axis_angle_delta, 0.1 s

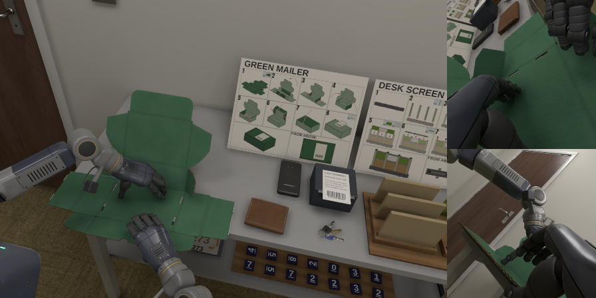R 429 -52 786, 65 53 -55, 33 46 82, 45, tips 16 15 125, 21 76 126, 4 75 125, -12 76 122, -28 78 109. L 569 -19 764, 10 -1 -99, -16 99 -3, 96, tips 13 13 123, 21 -106 124, 4 -106 125, -13 -106 122, -28 -104 102. Base. Camera -58 -279 1568, 73 4 -68, 12 -99 6

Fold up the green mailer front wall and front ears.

right position: 1.1 -0.4 2.3; rotation: 0.85 -0.47 -0.23 4.0; gripper: 3.2; thumb: -0.1 0.4 0.0; index: 0.0 0.0 0.0; middle: 0.0 0.0 0.0; ring: 0.0 0.0 0.0; little: 0.0 0.0 0.0
left position: 0.0 0.2 -0.9; rotation: 0.86 0.51 -0.04 1.0; thumb: 0.4 -0.2 0.1; index: 0.0 0.0 0.0; middle: -0.1 0.0 0.1; ring: 0.0 0.1 0.0; little: 0.0 0.0 0.0
base: 0.0 0.0 0.0
